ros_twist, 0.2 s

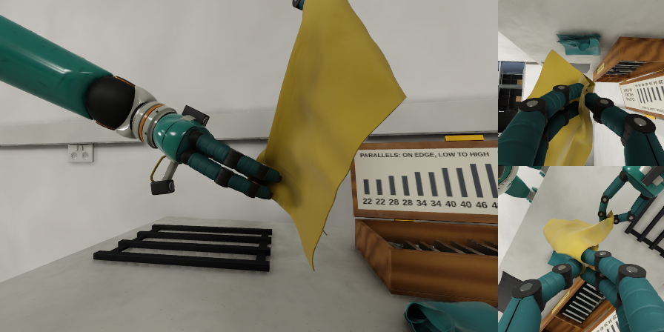R 412 -14 375, 0 0 -100, 79 62 0, 0, tips 0 -7 146, 12 6 148, -12 6 148. L 444 54 185, 1 -89 -45, 100 1 2, 0, tips 0 12 147, 12 -4 148, -12 -4 148. Base. Head 12 0. Camera 192 19 203, 98 21 0, 21 -98 0

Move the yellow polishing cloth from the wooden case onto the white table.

right_twist: {linear: {x: -0.015, y: -0.006, z: -0.062}, angular: {x: 0.00, y: 0.00, z: -0.28}}
right_gripper: {position: 0.000}
right_thumb: {thumb_x: 0.000, thumb_y: 0.000, thumb_z: 0.000}
right_index: {index_x: 0.000, index_y: 0.000, index_z: 0.000}
right_middle: {middle_x: 0.000, middle_y: 0.000, middle_z: 0.000}
left_twist: {linear: {x: -0.025, y: 0.050, z: 0.002}, angular: {x: 0.35, y: -0.01, z: 0.00}}
left_gripper: {position: 0.000}
left_thumb: {thumb_x: 0.000, thumb_y: 0.000, thumb_z: 0.000}
left_index: {index_x: 0.000, index_y: 0.000, index_z: 0.000}
left_middle: {middle_x: 0.000, middle_y: 0.000, middle_z: 0.000}
cmd_vel: {linear: {x: 0.000, y: 0.000}, angular: {z: 0.00}}
head: {pan: 0.00, tilt: 0.00}
